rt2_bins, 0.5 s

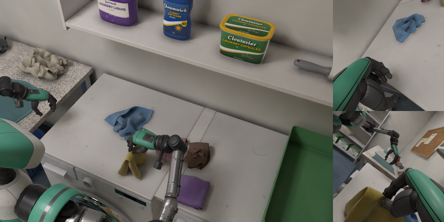R 456 -243 986, 0 50 -87, -1 87 50, 2, tips 15 34 124, 22 50 126, 7 52 127, -12 47 122, -27 49 109. L 484 213 967, 3 -2 -100, -84 54 -4, 38, tips 15 -20 124, 21 -73 125, 4 -73 125, -13 -74 122, -27 -76 109. Base. Camera -224 -719 2066, 62 30 -72, 44 -90 0

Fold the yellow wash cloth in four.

0 128 102 118 119 127 127 255 128 128 128 128 128 128 128 128 128 128 128 128 128 128 128 128 128 128 128 128 128 154 128 128 128 128 128 128 128 128 128 128 128 128 128 128 128 128 128 128
